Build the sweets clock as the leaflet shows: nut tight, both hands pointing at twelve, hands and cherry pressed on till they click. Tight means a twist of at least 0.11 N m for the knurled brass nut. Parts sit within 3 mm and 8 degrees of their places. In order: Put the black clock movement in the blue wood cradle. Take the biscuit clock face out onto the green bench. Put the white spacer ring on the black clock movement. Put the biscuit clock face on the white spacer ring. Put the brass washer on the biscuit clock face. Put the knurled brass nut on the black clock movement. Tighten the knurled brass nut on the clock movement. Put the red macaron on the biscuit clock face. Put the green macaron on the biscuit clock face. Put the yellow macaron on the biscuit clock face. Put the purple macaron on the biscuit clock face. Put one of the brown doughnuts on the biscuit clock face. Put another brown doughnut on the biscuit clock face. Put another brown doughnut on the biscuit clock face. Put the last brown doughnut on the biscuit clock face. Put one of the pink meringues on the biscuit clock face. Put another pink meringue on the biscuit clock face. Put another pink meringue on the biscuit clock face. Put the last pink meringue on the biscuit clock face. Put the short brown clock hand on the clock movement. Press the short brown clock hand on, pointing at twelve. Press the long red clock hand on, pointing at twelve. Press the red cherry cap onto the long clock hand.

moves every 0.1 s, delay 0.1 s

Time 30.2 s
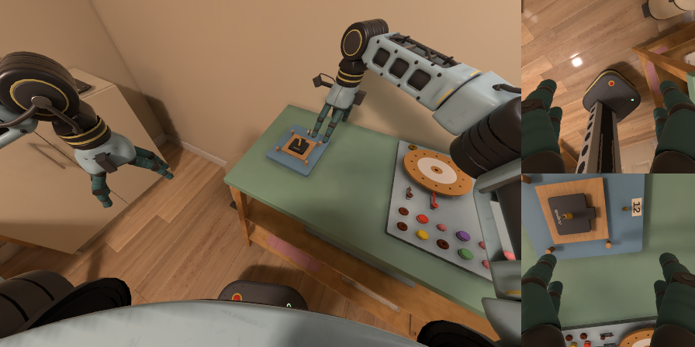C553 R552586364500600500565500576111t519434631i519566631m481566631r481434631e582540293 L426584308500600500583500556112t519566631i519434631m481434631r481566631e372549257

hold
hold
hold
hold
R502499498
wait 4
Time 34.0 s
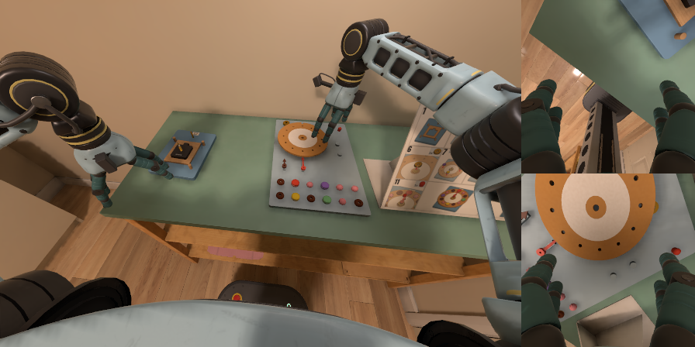C553 R552586364500600500565500576111t519434631i519566631m481566631r481434631e583540293 L426584308500600500583500556112t519566631i519434631m481434631r481566631e373549257

hold
hold
hold
R502499497t500508500i500493500m500493500r500508500 L506500503t500493500i500507500m500507500r500493500
R505500495500499500500t500512500i500488500m500488500r500513500 L516499509500499500500t500488500i500512500m500512500r500488500
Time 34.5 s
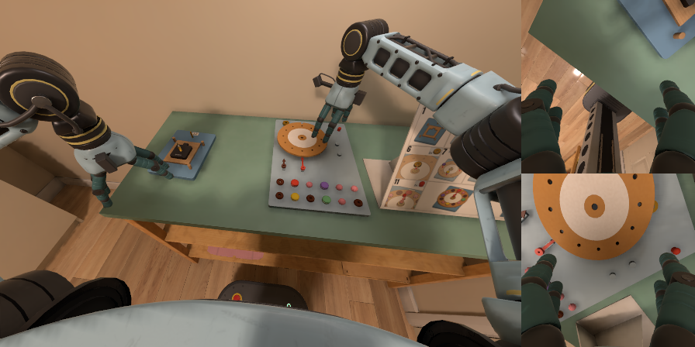C553 R552586364500600500565500576111t519436631i519564632m481565631r481436631e582540293 L426584308500600500583500556112t519564631i519435631m481435631r481565631e372548258

R508501493500495500500t500512500m500489500r500512500 L533499520499494499500t500488500i500512500m500512500r500488500
R511501493499492499500t500511500i500490499m500489499r500512500 L548499531498488498500t500489500i500511500m500511500r500489500
R511502495499489499500t500505500i500490500m500490500r500505500 L560500539496481496500t500496500i500503500m500503500r500497500
R511502497498488498500t500505500i500496500m500496500r500505500 L568500544495475495500t500493500i500510501m500510501r500490501
R510503500499488498500t500504500i500496500m500495500r500504500 L571500546495471493500t500496500i500504500m500504500r500496500e548472560
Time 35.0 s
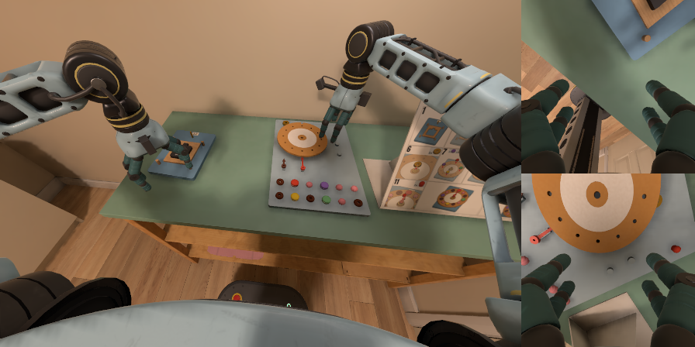C553 R556587362501600499556500583081t519451631i519549631m481549631r481450631e585541292 L444584321503600496571501570084t519549631i519449632m481449632r481551632e382537278

R510504501499488498500i500496500m500495500r500506500 L573499546496469493500
R509505503499489498500t500510500i500484500m500484500r500516500 L572499547497468492500t500498500i500502500m500502500r500498500
R509505504499489499500t500503500i500496500m500496500r500505500 L573499547498467491500t500488500i500516500m500516500r500484500
R507506505499489499500t500498500i500502500m500503500r500497500 L572500547499467491500t500500499i500501500m500501500r500499500
R507507506499489498500 L572500546499467491500t500503500i500498499m500498499r500502499
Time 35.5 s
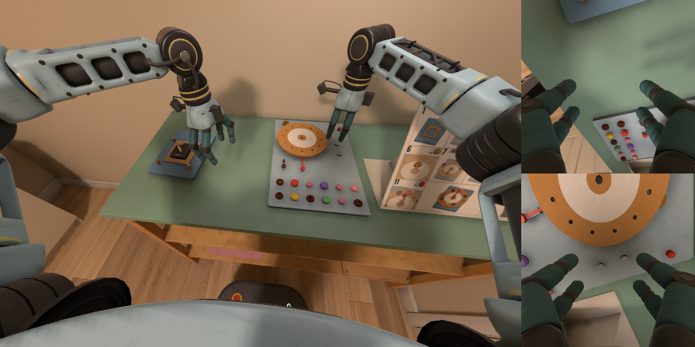C553 R559589363503600498542500591068t519457631i519542632m481541631r481459631e584541292 L474584340515599493534501594063t519540631i519460632m481460632r481540632e404531298

R506508505499488498500 L572500546500468490500
R505508505500488498500 L572500546501468490500
R504509504500488498500 L571504545502468490500
R503510504500488498500 L568510543502470491500
R502512502500489498500 L557522536503476493500
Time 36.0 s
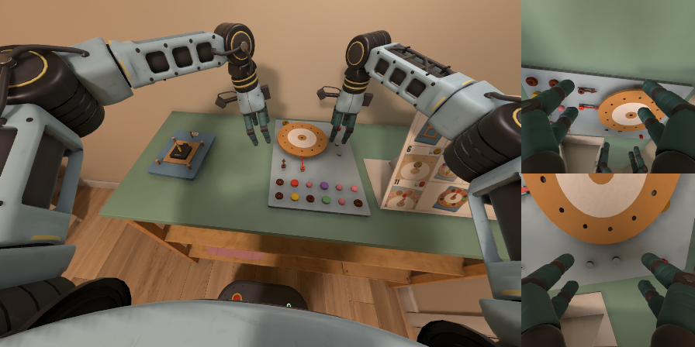C553 R561593366506600498526500597075t519454631i519545632m481546631r481454631e581543294 L503585359528596501490501600076t519546631i519454631m481454631r481546631e430533308

R501513501500491498500 L542531527503484495500
R500512500 L525531516503491497500
R499509499 L511525507
R499505498500499500500 L503515502
L500507500501499499500
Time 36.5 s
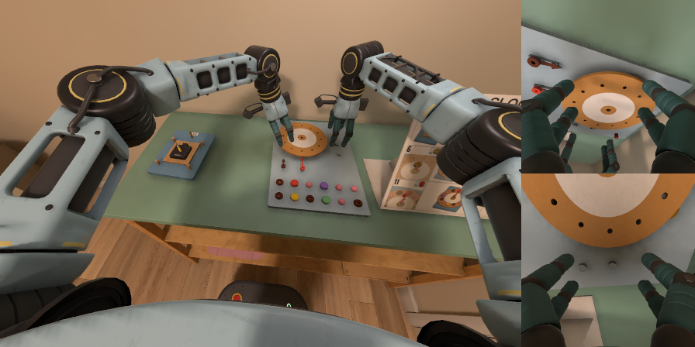C553 R561598366508600499518500598075t519454631i519546632m481546631r481454631e581545294 L514596367531595508476500597076t519546631i519454631m481454631r481546631e441539310

hold
hold
L499500499
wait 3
R498499498
hold
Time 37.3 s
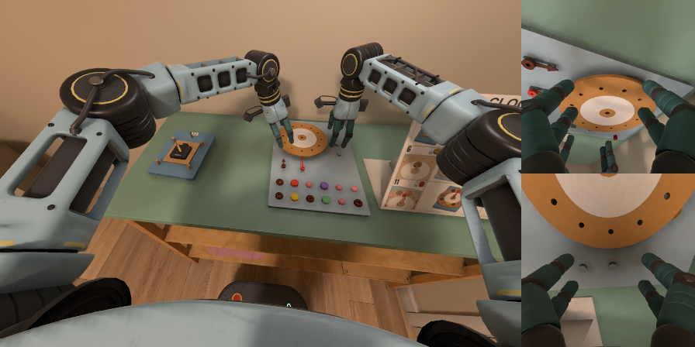C553 R562598366508600498517500598075t519454631i519546632m481546631r481454631e581545294 L514597367531595508476500597076t519546631i519454631m481454631r481546631e441540310

hold
hold
hold
R501504500 L501504499
R502510501 L503509500
R501514501 L503514500
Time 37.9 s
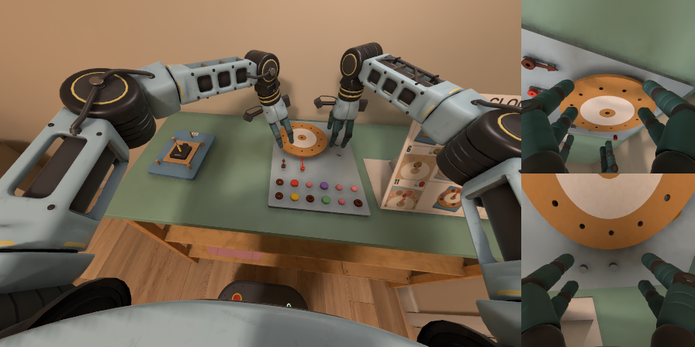C553 R561598367508600498517500598075t519454631i519546632m481546631r481454631e581546294 L515598367531595508476500597076t519546631i519454631m481454631r481546631e441540310

R500515501 L502515500
R500513500 L501513499
R500510499 L500510498
R498507498 L501507498
R496504498 L502504499
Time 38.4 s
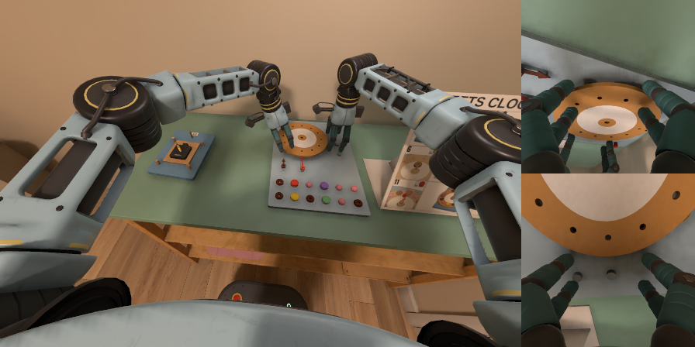C553 R562604367508600498517500598075t519454631i519546632m481546631r481454631e580548294 L516603367531595508476500597076t519546631i519454631m481454631r481546631e442543311

R495501498 L503502499
R495500498 L504500499
R495499498 L503499499
L503499499
R495499498500501500500 L504499499500499500500
